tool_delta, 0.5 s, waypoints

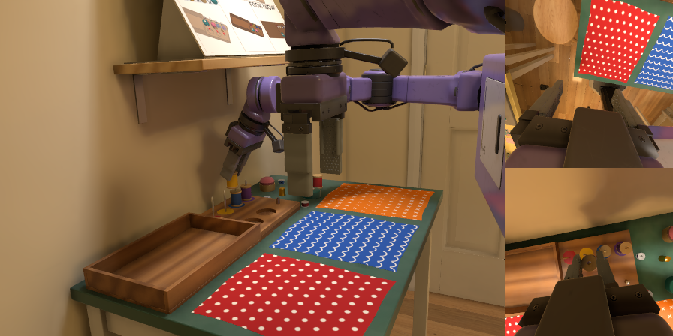R -65 254 983, -43 87 25, 49 0 87, 29. L 73 142 514, 0 100 0, 49 0 87, 94. Base. Camera 373, -1 24 97, 100 5 0

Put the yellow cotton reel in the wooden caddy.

R513487507500501500496 L500500500 B500500500
